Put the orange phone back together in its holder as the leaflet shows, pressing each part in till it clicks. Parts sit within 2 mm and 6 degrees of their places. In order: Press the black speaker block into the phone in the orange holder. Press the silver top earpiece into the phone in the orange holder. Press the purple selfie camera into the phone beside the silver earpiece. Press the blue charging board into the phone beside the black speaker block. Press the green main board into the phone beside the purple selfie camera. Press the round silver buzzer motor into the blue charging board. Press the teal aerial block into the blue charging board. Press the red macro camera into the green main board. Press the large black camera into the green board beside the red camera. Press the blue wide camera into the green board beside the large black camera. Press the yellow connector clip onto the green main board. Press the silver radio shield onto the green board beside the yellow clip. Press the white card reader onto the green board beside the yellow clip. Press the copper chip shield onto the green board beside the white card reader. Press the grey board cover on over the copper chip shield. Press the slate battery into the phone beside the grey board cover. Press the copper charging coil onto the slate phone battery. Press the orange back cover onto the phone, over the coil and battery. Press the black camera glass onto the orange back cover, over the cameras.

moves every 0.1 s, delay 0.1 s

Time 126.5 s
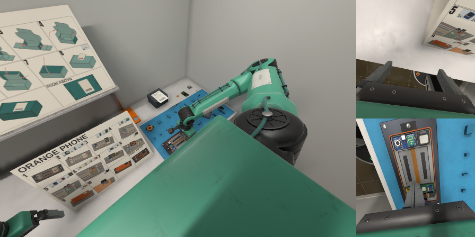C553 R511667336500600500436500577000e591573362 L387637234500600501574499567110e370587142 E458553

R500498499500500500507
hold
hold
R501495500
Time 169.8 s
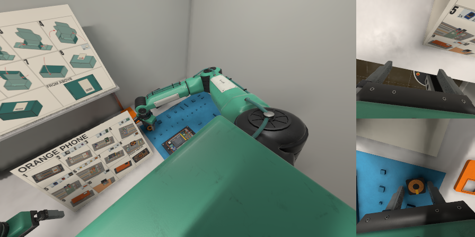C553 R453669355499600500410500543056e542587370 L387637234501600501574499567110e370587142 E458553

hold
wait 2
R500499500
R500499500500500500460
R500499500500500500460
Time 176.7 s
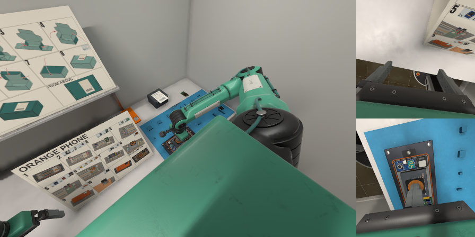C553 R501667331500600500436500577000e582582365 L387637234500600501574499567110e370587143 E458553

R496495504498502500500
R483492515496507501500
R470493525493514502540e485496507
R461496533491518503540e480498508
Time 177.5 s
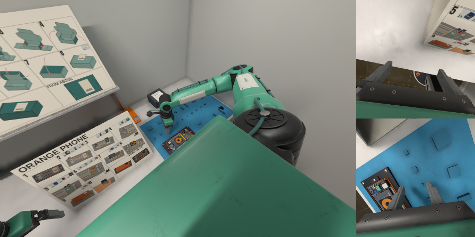C553 R476665352491598482469514594073e569584368 L387637234501600501574499567110e370587142 E458553

R453499539492521507500e473510503
R451500537495522507500e470511502
R449499534498524506500e467511501
R446499529502528504500e463509501
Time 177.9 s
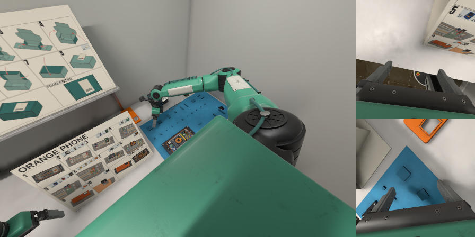C553 R457665367476594476495523597100e559587369 L387637234500600501574499567110e370587142 E458553

R442499524506532502500e455506501
R442498516510534498500
R443497510511535494500
R450499507510532493500
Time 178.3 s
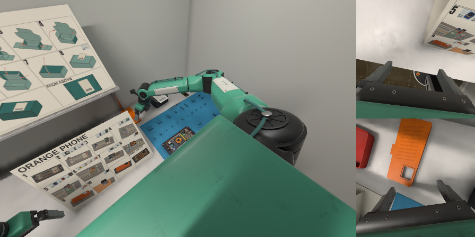C553 R432664378468595496539517591100e540589369 L387637234500600501574499567110e370587142 E458553

R459501505509527493500
R475505503506518495500
R487507501504510497500
R497505501502505499500
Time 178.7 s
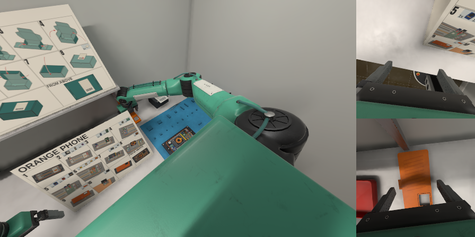C553 R414666381482597518573502568100e514591364 L387637234501600501574499567110e371587142 E458553

R500501500
hold
hold
R501503499
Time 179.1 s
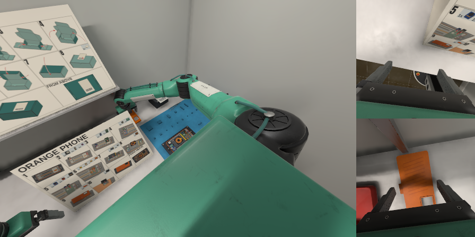C553 R413667381483597519575501566100e513591363 L387637234501600501574499567110e370587142 E458553

R501507499
R501508500
R501507500
R502504500
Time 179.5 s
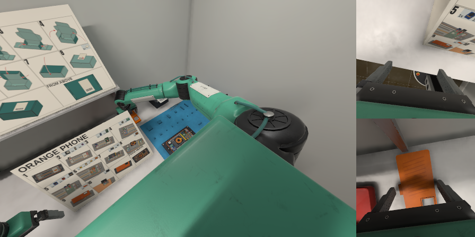C553 R413670381482597519575501566100e513593363 L387637234501600501574499567110e370587142 E458553

hold
hold
R501499500
R501499500500499500460
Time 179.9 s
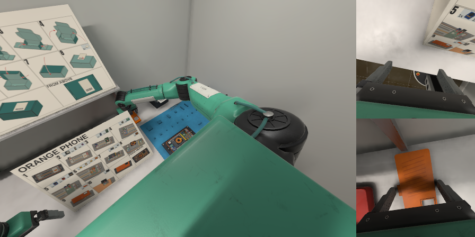C553 R413671381482597519575501566100e513593362 L387637234501600501574499567110e370587142 E458553

R501499500500499500460
R501499500500500500460
R501499499500500500490
R502498499500500500490
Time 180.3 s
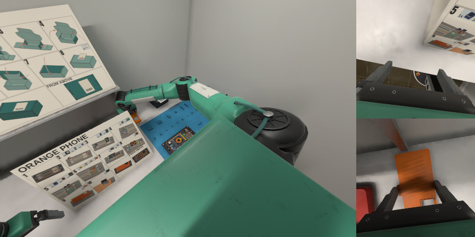C553 R413671381483597519575500566086e513593362 L387637234501600501574499567110e370587142 E458553

R503491499500499500490
R507485498500498500500e507492505
R520487492499492500500e521491510
R535493485499486499500e535493513
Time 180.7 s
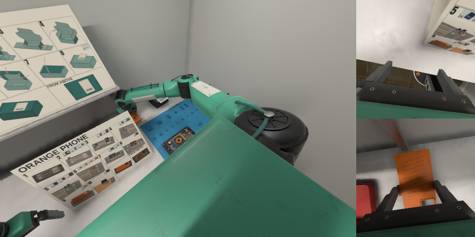C553 R417667379482597518571500571086e518591365 L387637234501600501574499567110e371587142 E458553

R547496480498481499500e546494513
R554497477498478498500
R557497475498476498500
R558498474498475498500
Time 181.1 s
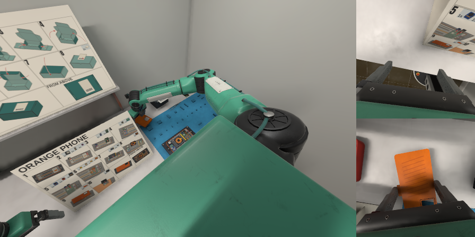C553 R435665371479597511549500587086e534588369 L387637234501600501574499567110e370587142 E458553

R557498472499474498500e550488503
R555497471499474499500e547487500
R554495470499474500500e548487497
R554495468500473500500e548488494
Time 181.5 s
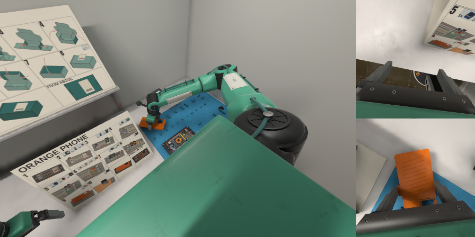C553 R460664359478598502512500599086e557584370 L387637234501600501574499567110e370587142 E458553

R554495467500472501500e547485492
R553495467499472502500
R552495467499472502500
R552496467499472501500
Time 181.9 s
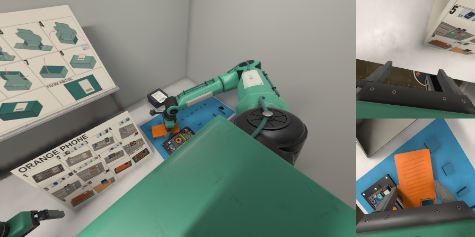C553 R483662345477597493470500595086e579577367 L387637234501600501574499567110e370587142 E458553

R547497470499475501500
R538500476499480501500
R526504484499487501500
R514507491499493500500
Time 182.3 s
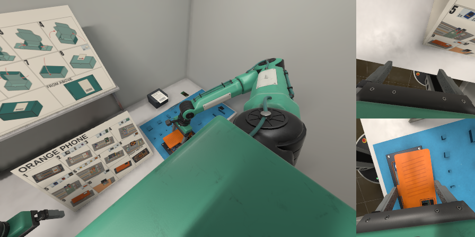C553 R501662333479596485439499579086e595571360 L387637234501600501574499567110e370587142 E458553

R506505496
R502502499500499500500
hold
hold
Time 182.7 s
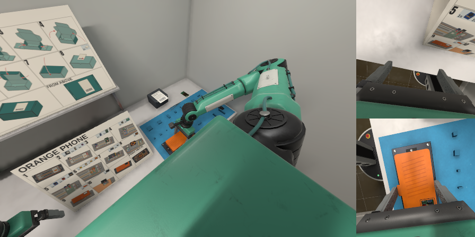C553 R504664332480596483436500577086e598571359 L387637234501600501574499567110e370587142 E458553

R501503499
R500507499
R500508499
R500507499
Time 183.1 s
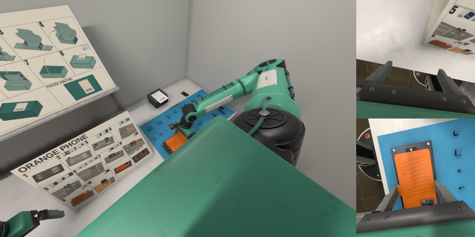C553 R503666332479596483436500577086e597572359 L387637234500600501574499567110e370587142 E458553

R500508499
R500510498
R500511498
R500510498
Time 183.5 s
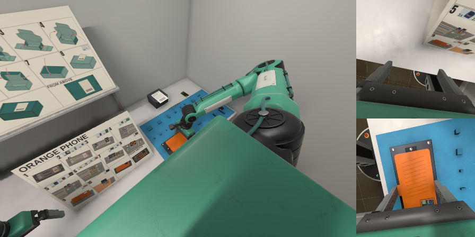C553 R503667332479596483436500577086e596573360 L387637234500600501574499567110e370587143 E458553

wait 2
R501505499
R501500499
R501499499
R501498499
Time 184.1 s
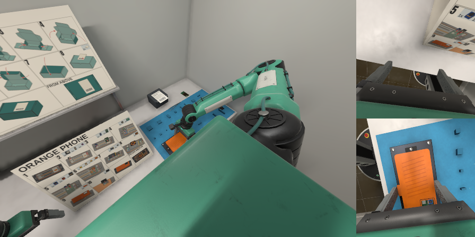C553 R504667332479596483436500577086e597573359 L387637234501600501574499567110e370587143 E458553

hold
hold
hold
R501498499500500500510
R501498499500500500505
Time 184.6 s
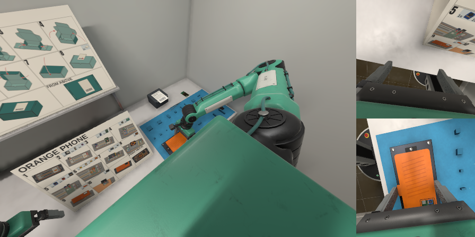C553 R504667332479596483436500577090e597573359 L387637234501600501574499567110e370587142 E458553

hold
hold
R500495500
R501487500
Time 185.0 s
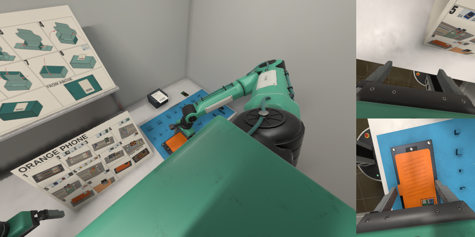C553 R504666332479596483436500577091e597572359 L387637234500600501574499567110e370587142 E458553

R506484505501507500500
R515487513500519500500
R523492520500528500460
R528496525500534500460
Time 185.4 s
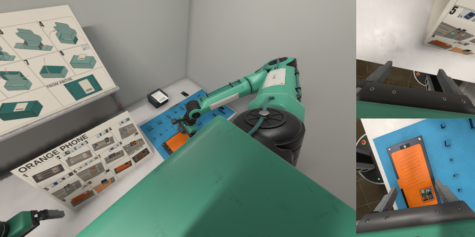C553 R508660336477596488452500588091e603568356 L387637234501600501574499567110e370587142 E458553

R529498527500536500460
R529499528500536500475
R530500528500536500500
R530500527500536500500
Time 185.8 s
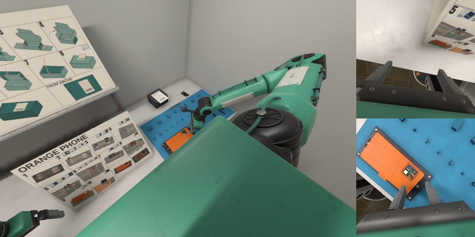C553 R521660349474596501505500600045e614561346 L387637234501600501574499567110e370587142 E458553

R530499527501536500500
R531499528501536499500
R532499527500536500500e512493487
R532499526500536500500e510496488
